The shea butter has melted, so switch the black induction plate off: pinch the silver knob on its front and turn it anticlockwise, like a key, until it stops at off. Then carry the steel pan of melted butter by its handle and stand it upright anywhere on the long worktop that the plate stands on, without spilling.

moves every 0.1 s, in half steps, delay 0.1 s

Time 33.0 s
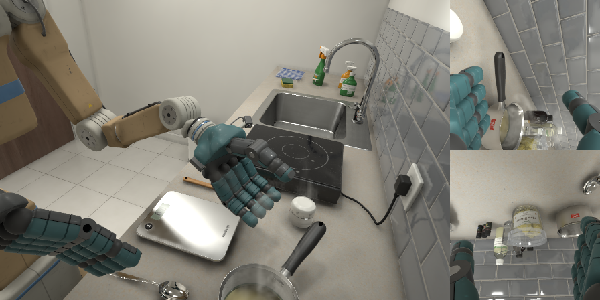C531 R456577286565572477536497593157t500404681i543593684m514593684r486593684l457593684e365594312 L525577355575531441509408462122t500575681i543427684m514427684r486427684l457427684e410594430

L482472513
hold
hold
hold
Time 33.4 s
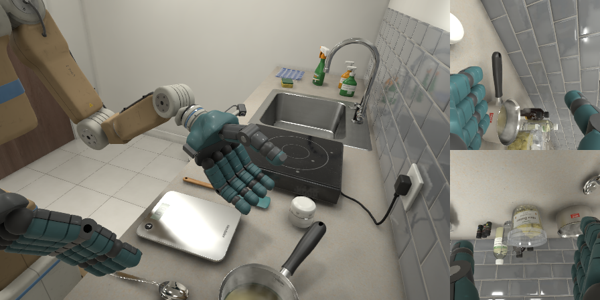C531 R456577286565572477536497593157t500404681i543593684m514593684r486593684l457593684e365594312 L523574357575531441509408462124t500577681i543427684m514427684r486427684l457427684e410594431

hold
hold
hold
hold
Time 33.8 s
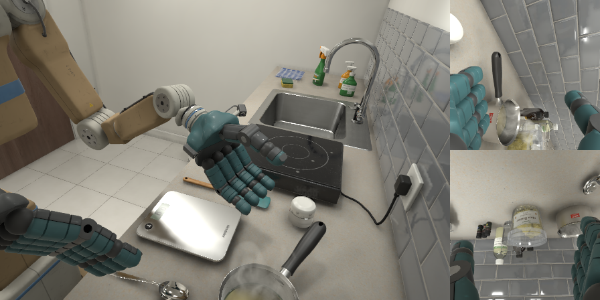C531 R456577286565572477536497593157t500404681i543593684m514593684r486593684l457593684e365594312 L523574357575531441509408462124t500577681i543427684m514427684r486427684l457427684e410594431

hold
hold
hold
hold
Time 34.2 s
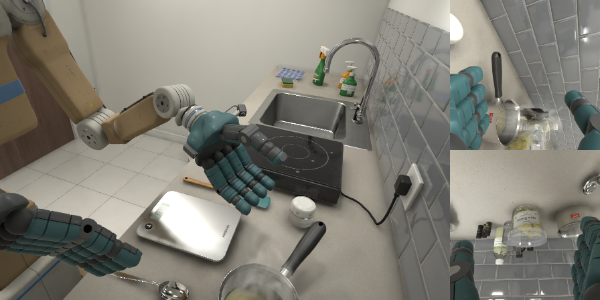C531 R456577286565572477536497593157t500404681i543593684m514593684r486593684l457593684e365594312 L523574357575531441509408462124t500577681i543427684m514427684r486427684l457427684e410594431

hold
hold
hold
hold
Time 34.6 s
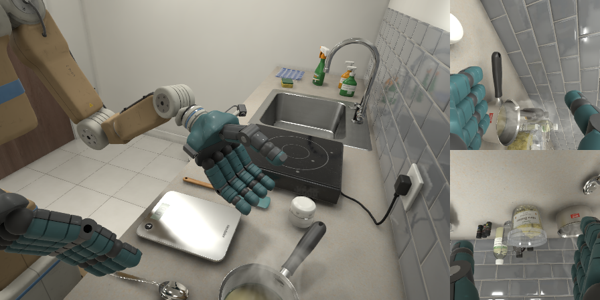C531 R456577286565572477536497593157t500404681i543593684m514593684r486593684l457593684e365594312 L523574357575531441509408462124t500577681i543427684m514427684r486427684l457427684e410594431

hold
hold
hold
hold
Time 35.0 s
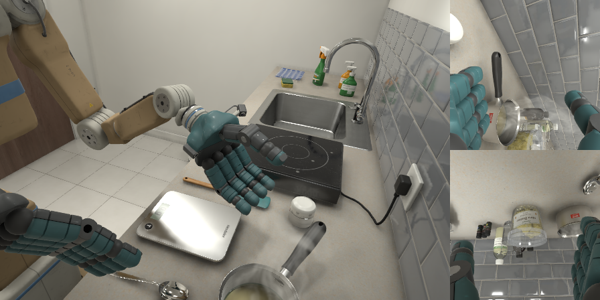C531 R456577286565572477536497593157t500404681i543593684m514593684r486593684l457593684e365594312 L523574357575531441509408462124t500577681i543427684m514427684r486427684l457427684e410594431

done
